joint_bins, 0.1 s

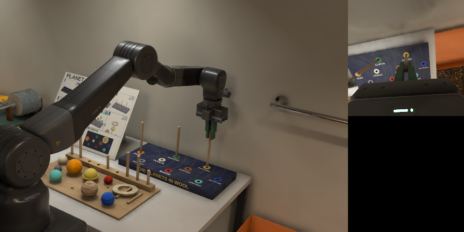R joints 6 73 24 0 77 1, 818 -147 163, 9 -1 -100, -12 -99 0, 9. Torso joints 534. Base. Camera -483 -713 731, 82 46 -34, 51 -86 7

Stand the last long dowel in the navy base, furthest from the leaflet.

128 128 129 128 127 128 0 128 128 128 128
